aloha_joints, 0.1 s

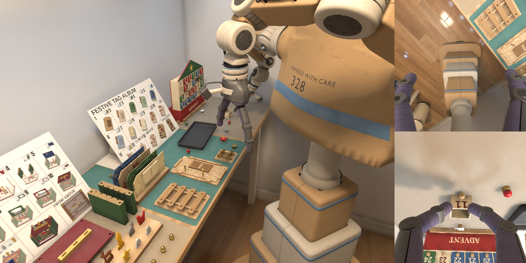R joints -29 86 -110 96 74 -27 36, -56 -651 58, 32 -38 -87, 77 64 0, 22, tips 0 -20 146, 0 19 147. L joints 125 -13 -102 76 -78 37 -90, 346 -12 335, 0 0 -100, 0 -100 0, 126, tips 0 75 146, 0 -74 147. Torso joints 578. Base. Camera 653 499 679, -33 -81 -49, -92 40 -5
[2.178, -0.234, -1.786, 1.330, -1.359, 0.650, -1.571, 1.00, 0.000, 0.075, 0.146, 0.000, -0.074, 0.147, -0.514, 1.507, -1.915, 1.681, 1.290, -0.465, 0.633, 0.17, 0.000, -0.020, 0.146, 0.000, 0.019, 0.147, 0.578, 0.000, 0.000, 0.000]

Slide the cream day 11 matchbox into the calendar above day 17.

[2.178, -0.234, -1.787, 1.329, -1.359, 0.650, -1.571, 1.00, 0.000, 0.075, 0.146, 0.000, -0.074, 0.147, -0.451, 1.471, -1.855, 1.601, 1.142, -0.488, 0.714, 0.18, 0.000, -0.020, 0.146, 0.000, 0.018, 0.146, 0.578, 0.000, 0.000, 0.000]
